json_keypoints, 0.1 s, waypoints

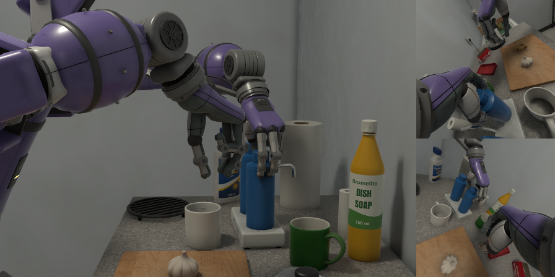R 423 -263 194, 0 0 -100, 88 47 0, 19, tips 15 30 124, 24 64 126, 6 64 125, -10 40 66. L 522 -89 152, 1 -2 -100, -28 96 -2, 43, tips -3 -17 121, 26 -72 125, 7 -76 124, -10 -43 55. Base. Camera 365 -1027 371, 6 98 -17, 100 -6 -1
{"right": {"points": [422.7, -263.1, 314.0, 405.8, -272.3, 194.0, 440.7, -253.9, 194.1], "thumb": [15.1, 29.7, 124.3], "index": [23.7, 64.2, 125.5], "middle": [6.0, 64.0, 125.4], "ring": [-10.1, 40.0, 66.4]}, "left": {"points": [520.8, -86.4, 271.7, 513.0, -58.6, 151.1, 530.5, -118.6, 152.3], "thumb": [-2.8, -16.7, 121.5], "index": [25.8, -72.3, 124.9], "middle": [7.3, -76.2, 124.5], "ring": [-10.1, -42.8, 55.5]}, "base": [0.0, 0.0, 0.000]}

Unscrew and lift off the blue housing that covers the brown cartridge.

{"right": {"points": [425.2, -262.6, 314.2, 408.4, -271.6, 194.1, 442.8, -253.4, 194.2], "thumb": [15.2, 29.8, 124.3], "index": [23.7, 64.0, 125.1], "middle": [6.0, 63.7, 125.0], "ring": [-10.1, 40.0, 66.3]}, "left": {"points": [525.2, -85.5, 260.9, 516.2, -65.1, 140.6, 534.8, -108.9, 141.2], "thumb": [16.2, -51.8, 114.0], "index": [21.8, -59.4, 121.9], "middle": [5.0, -60.2, 120.1], "ring": [-10.1, -42.9, 55.4]}, "base": [-0.2, 0.0, 0.000]}
